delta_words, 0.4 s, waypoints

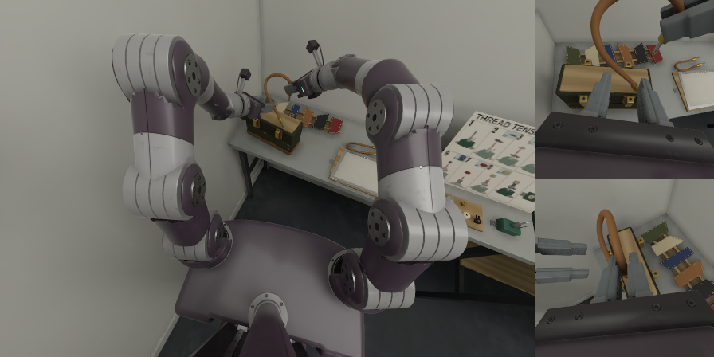R 80 461 599, -54 63 55, 71 -1 70, 15. L -9 506 568, 56 54 63, 75 -1 -66, 38. Base. Camera 803, 0 88 47, 100 0 0

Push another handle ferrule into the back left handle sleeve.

R away 1 tipaway 0 close 14 L down 68 near 16 tipaway 1 ccw 5 tipright 1 B500500500
